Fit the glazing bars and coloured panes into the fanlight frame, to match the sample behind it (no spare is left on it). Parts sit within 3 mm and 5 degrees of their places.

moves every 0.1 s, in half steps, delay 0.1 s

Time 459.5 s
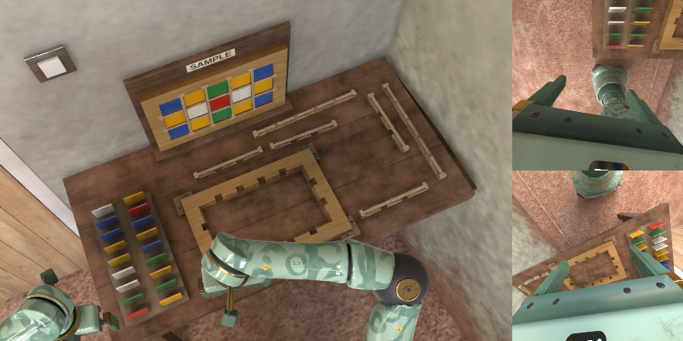C566 R487769302500600500401500483110e557721293 L409773281500600499598500518110e355734237

hold
R500500498
B503498501
L500498498 B506496503
B508493505
B510491505
B513489506
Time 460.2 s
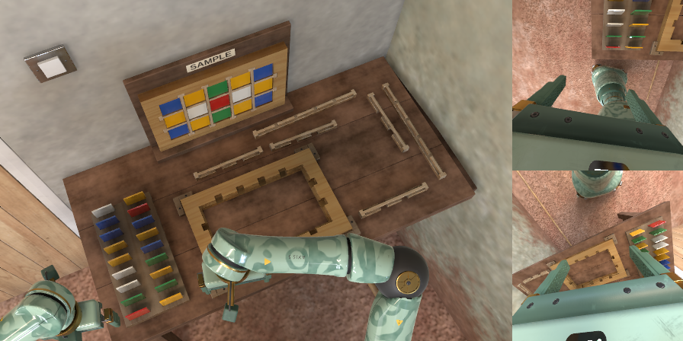C566 R487769305500600500402500482110e558721295 L410773283500600499598500519110e356734238

B516488508
B518486510
B520484510
B522483511
B524482512
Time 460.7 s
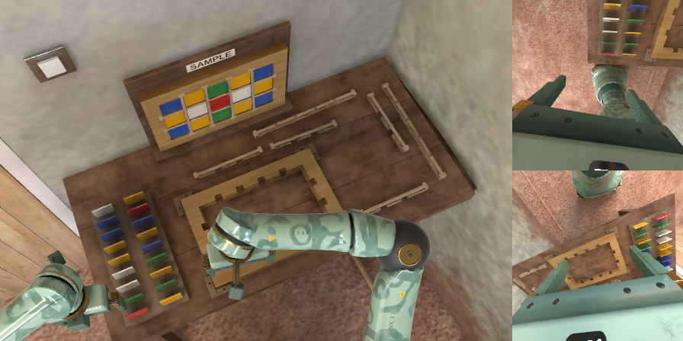C566 R489769315500600500402500479110e560721307 L413773290500600499598500522110e360734244

B525480513
B526479513
B527479514
B528479514
B529478514
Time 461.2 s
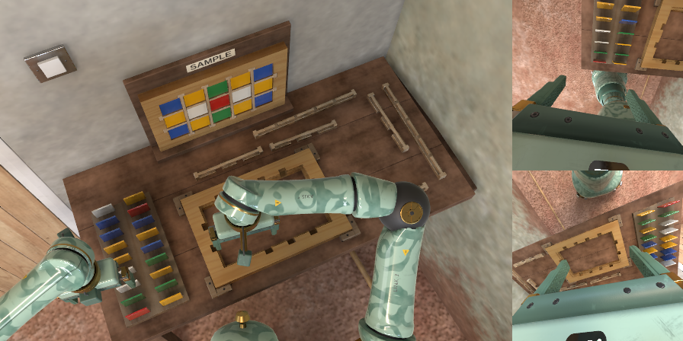C566 R492769332500600500403500474110e563721329 L417773303500600499596500527110e367734255

R500498500 L500500500 B529477514
B528478514
B528478514
B527479514
B527479514
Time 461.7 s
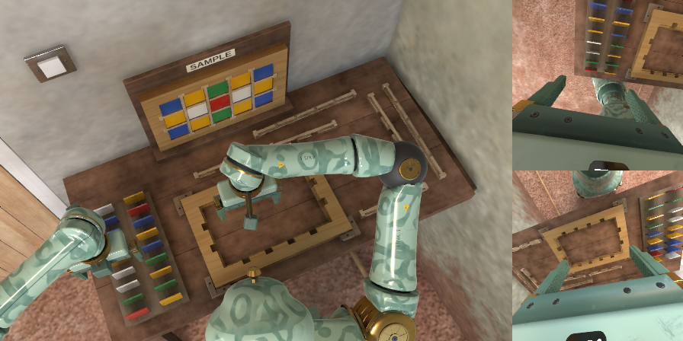C566 R493769349500600500405500469110e565721350 L420773316500600499595500532110e373734265

B525480513
B524481512
B522483511
B520484510
B518486509
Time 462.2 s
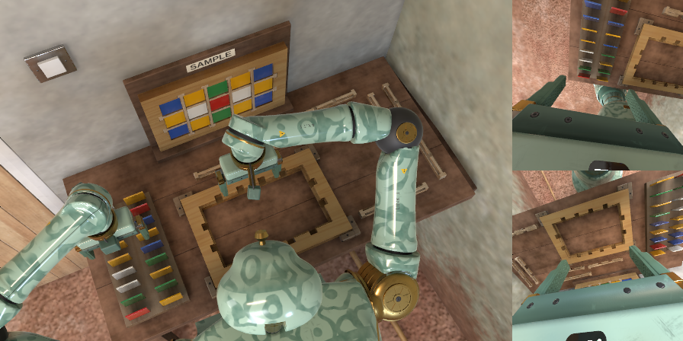C566 R494769363500600500406500465110e565721367 L422773327500600499593500536110e377734274

B516488508
B514489507
B511491506
B508493504
B506496503
